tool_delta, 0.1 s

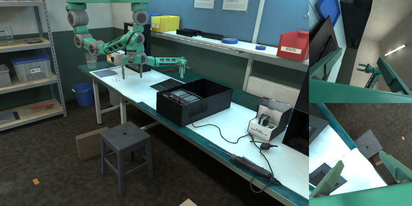R -139 487 1391, 0 100 0, -96 0 -26, 104. L 230 551 1725, -10 1 -99, 1 -100 -1, 104. Base. Camera 1454, 0 44 90, 100 -1 0

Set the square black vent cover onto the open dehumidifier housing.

R500500500 L510469470513495514500 B500500500
